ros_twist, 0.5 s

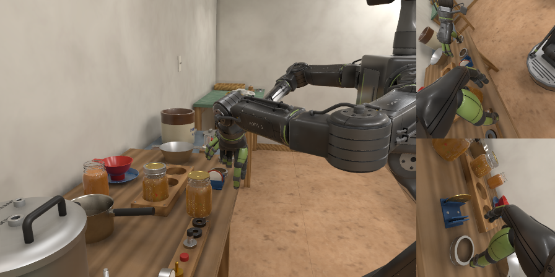R 558 -174 90, 37 -15 -92, 71 69 17, 90, tips 15 -6 124, 23 100 125, 6 99 125, -10 40 66, -22 39 59. L 445 201 159, 0 10 -99, -1 99 10, 66, tips 15 -6 125, 24 -87 125, 6 -87 126, -10 -40 66, -22 -39 60. Base. Camera 363 1003 500, 19 -94 -27, -98 -20 1

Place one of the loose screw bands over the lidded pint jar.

right_twist: {linear: {x: 0.014, y: -0.040, z: -0.041}, angular: {x: 0.35, y: 0.62, z: -0.38}}
right_gripper: {position: 0.089}
right_thumb: {thumb_x: 0.000, thumb_y: 0.000, thumb_z: 0.000}
right_index: {index_x: 0.000, index_y: 0.000, index_z: 0.000}
right_middle: {middle_x: 0.000, middle_y: 0.000, middle_z: 0.000}
right_ring: {ring_x: 0.000, ring_y: 0.000, ring_z: 0.000}
right_little: {little_x: 0.000, little_y: 0.000, little_z: 0.000}
left_twist: {linear: {x: 0.000, y: 0.000, z: 0.000}, angular: {x: 0.00, y: 0.00, z: 0.00}}
left_gripper: {position: 0.066}
left_thumb: {thumb_x: 0.000, thumb_y: 0.000, thumb_z: 0.000}
left_index: {index_x: 0.000, index_y: 0.000, index_z: 0.000}
left_middle: {middle_x: 0.000, middle_y: 0.000, middle_z: 0.000}
left_ring: {ring_x: 0.000, ring_y: 0.000, ring_z: 0.000}
left_little: {little_x: 0.000, little_y: 0.000, little_z: 0.000}
cmd_vel: {linear: {x: 0.000, y: 0.000}, angular: {z: 0.000}}
